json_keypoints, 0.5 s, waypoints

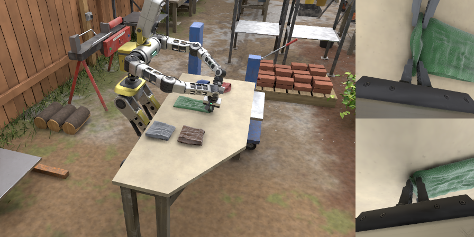R 556 -120 779, -12 39 -91, -99 -5 11, 12. L 547 -18 780, -11 -43 -90, -99 0 12, 13. Base. Camera 830 -1738 1803, -25 79 -56, 95 30 1
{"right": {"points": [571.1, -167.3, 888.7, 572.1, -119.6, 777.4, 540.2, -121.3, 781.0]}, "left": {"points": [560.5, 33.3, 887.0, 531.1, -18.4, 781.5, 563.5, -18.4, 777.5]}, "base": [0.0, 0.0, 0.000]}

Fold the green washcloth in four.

{"right": {"points": [567.2, -168.1, 885.1, 564.2, -120.7, 774.1, 538.3, -122.1, 777.3]}, "left": {"points": [554.9, 33.1, 883.0, 528.1, -17.9, 776.9, 554.9, -18.1, 773.7]}}
